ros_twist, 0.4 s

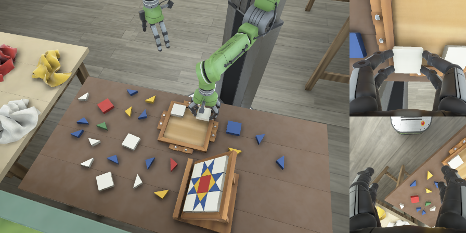R 386 -45 239, 0 0 -100, 0 100 0, 126, tips 18 -74 147, 18 74 147, -18 74 147, -18 -74 147. L 342 285 48, 0 0 -100, 70 -72 0, 52, tips 18 34 146, 18 -34 146, -18 -34 146, -18 34 146. Base. Camera 698 744 914, -23 -49 -84, -87 49 -4

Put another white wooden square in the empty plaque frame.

right_twist: {linear: {x: 0.000, y: 0.000, z: 0.000}, angular: {x: 0.00, y: 0.00, z: 0.00}}
right_gripper: {position: 0.126}
right_thumb: {thumb_x: 0.000, thumb_y: 0.000, thumb_z: 0.000}
right_index: {index_x: 0.000, index_y: 0.000, index_z: 0.000}
right_middle: {middle_x: 0.000, middle_y: 0.000, middle_z: 0.000}
right_ring: {ring_x: 0.000, ring_y: 0.000, ring_z: 0.000}
left_twist: {linear: {x: 0.002, y: 0.000, z: -0.022}, angular: {x: 0.00, y: 0.00, z: -0.02}}
left_gripper: {position: 0.037}
left_thumb: {thumb_x: 0.000, thumb_y: 0.000, thumb_z: 0.000}
left_index: {index_x: 0.000, index_y: 0.000, index_z: 0.000}
left_middle: {middle_x: 0.000, middle_y: 0.000, middle_z: 0.000}
left_ring: {ring_x: 0.000, ring_y: 0.000, ring_z: 0.000}
cmd_vel: {linear: {x: 0.000, y: 0.000}, angular: {z: 0.000}}
